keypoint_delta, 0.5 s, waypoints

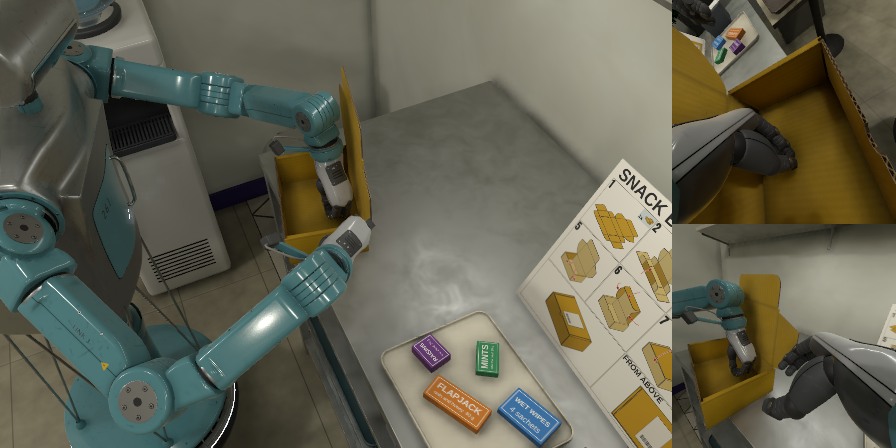R -66 797 699, -25 79 56, 76 -19 62, 49, tips 15 15 125, 21 79 126, 4 79 126. L -90 923 899, -18 94 28, -52 -33 79, 0, tips 16 -41 125, 21 -51 122, 5 -48 124. Base. Camera 1788, -6 73 68, 100 8 0

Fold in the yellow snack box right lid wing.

R502508460498462557530475522t500500500i500501500m500500500 L499512504497499501497499501t500498499i501500503m500498501 B500500500
